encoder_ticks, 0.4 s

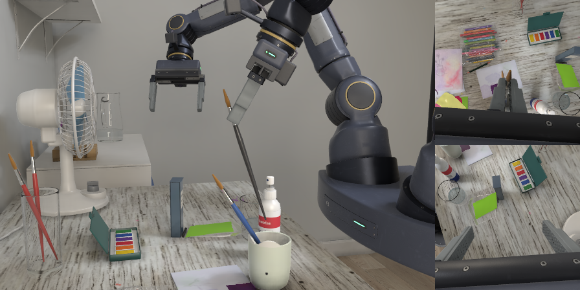R joints 10 19 -17 84 17 74 75, 472 -331 275, 15 48 -87, 96 -29 0, 108. L joints 24 10 57 118 134 -47 -140, 425 98 290, 46 -13 -88, -27 -96 0, 6. Torso joints 474. Camera 601 796 357, -20 -97 -16, -98 20 0
2164,2261,1858,3008,2247,2895,2907,108,2322,2164,2699,3387,3573,1516,457,6,474

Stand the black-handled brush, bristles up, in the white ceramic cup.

2164,2261,1858,3008,2247,2895,2907,108,2302,2192,2684,3390,3540,1508,484,0,474
